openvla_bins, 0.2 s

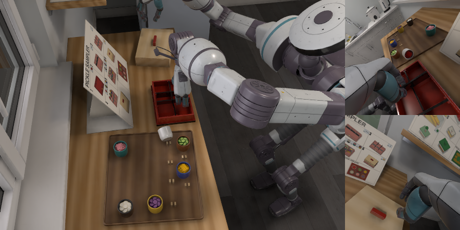R -108 -471 1634, -6 65 76, -100 -10 0, 27, tips 22 34 153, 30 82 155, 6 82 154. L 31 -65 1421, 0 48 87, -14 -87 48, 0, tips 21 -47 152, 29 -67 154, 6 -67 154. Base. Camera 1102, 0 -65 -76

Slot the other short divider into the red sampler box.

128 128 128 128 128 128 60 128 128 128 128 128 128 128 128 128 129 130 127 127 128 128 0 128 128 128 128 128 128 128 128 128 128 128 128
